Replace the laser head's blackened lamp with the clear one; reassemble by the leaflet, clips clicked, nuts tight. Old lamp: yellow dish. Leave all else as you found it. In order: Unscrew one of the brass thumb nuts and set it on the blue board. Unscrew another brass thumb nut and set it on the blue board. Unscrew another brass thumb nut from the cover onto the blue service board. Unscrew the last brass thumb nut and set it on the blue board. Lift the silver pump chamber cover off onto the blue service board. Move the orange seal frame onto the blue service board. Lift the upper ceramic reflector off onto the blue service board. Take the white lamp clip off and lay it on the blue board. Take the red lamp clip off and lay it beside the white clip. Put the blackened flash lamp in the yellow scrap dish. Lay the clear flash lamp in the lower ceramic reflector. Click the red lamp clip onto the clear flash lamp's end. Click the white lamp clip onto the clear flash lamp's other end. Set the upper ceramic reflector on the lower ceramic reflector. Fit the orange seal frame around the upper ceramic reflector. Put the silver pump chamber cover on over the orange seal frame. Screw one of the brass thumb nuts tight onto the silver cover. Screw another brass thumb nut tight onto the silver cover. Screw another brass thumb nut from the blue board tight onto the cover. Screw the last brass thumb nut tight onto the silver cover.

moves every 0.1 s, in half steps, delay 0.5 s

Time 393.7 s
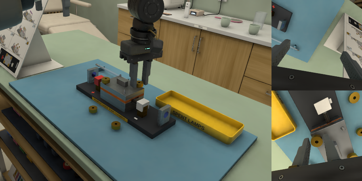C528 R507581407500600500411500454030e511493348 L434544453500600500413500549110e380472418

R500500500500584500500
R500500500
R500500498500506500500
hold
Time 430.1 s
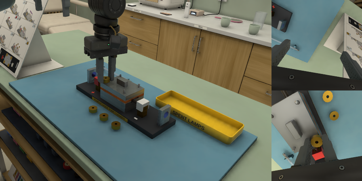C528 R483581410500600500424500435024e501486356 L434544453500600500413500549110e380472418

R500500500500366500500e502504500
R500500500500366500500
R500500500500368500500e500500500
R500500500500368500500
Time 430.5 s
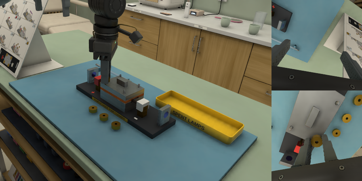C528 R483581410500600500514500401023e499484356 L435544453500600500413500549110e380473418

R500500500500368500500e502502498
R500500500500368500500
R500500500500366500500e504506499
R498500500500368500500
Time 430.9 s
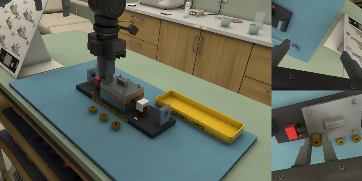C528 R483581410500600500579500439023e499484356 L434544453500600500413500549110e380473418

R500500500500368500500e504504499
R500500500500368500500
R500500500500366500500e502502498
R500500500500366500500
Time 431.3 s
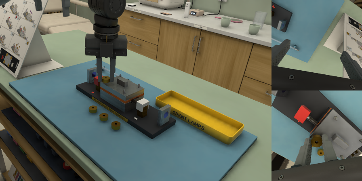C528 R483581410500600500594500534023e499484356 L434544453500600500413500549110e380473418

R500500500500366500500
R498500500500374500500
R500500500500418500500
R500500500500464500500
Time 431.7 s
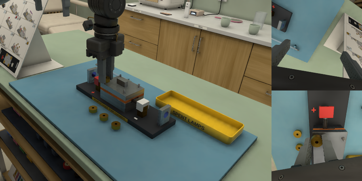C528 R483581410500600500543500590023e499484356 L434544453500600500413500549110e380472418

hold
hold
R500500500500502500510
R500500500500512500506
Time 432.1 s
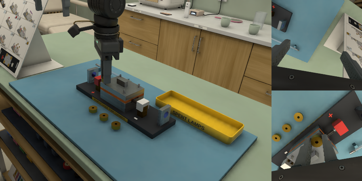C528 R483581410500600500461500592023e497481357 L434544453500600500413500549110e380473418

R500500500500550500500
R500500500500594500500
R500500500500622500500
R500500500500632500500
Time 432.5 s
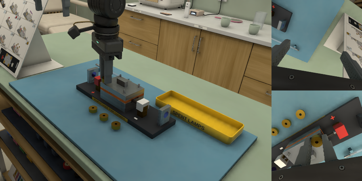C528 R483581410500600500454500589025e496480357 L434544453500600500413500549110e380473418

R500500500500632500500
R498500498500632500500
R500500500500632500500
R500500500500634500500e511520498
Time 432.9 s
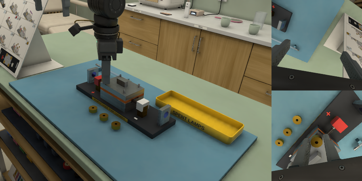C528 R483581410500600500493500600029e498482357 L434544453500600500413500549110e380473418

R500500500500634500500
R498500500500632500500e502506500
R498500500500632500500
R500500500500632500500e498496502
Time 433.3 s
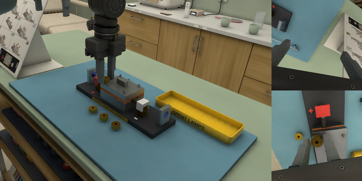C528 R483581410500600500572500569029e501488356 L434544453500600500413500549110e380473418

R500500498500632500500
R500498500500632500500e496492501
R498500500500632500500
R500498500498634500500e496494501
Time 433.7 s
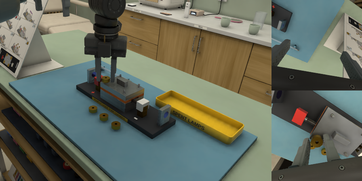C528 R483581410500600500599500487029e503491356 L435544453500600500413500549110e380473418

R500500498498634500500e500500500
R500498500500634500500e498496502
R498500500500632500500e500500500
R500500500500632500500e498498502
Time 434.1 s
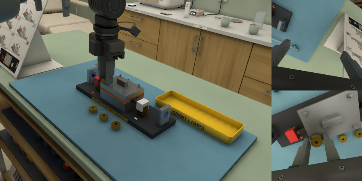C528 R483581410500600500543500410029e503491356 L435544453500600500413500549110e380473418

R500500500500632500500e500500500
R500500500500632500500e502504500
R500500500500634500500e500500500
R500500500500634500500
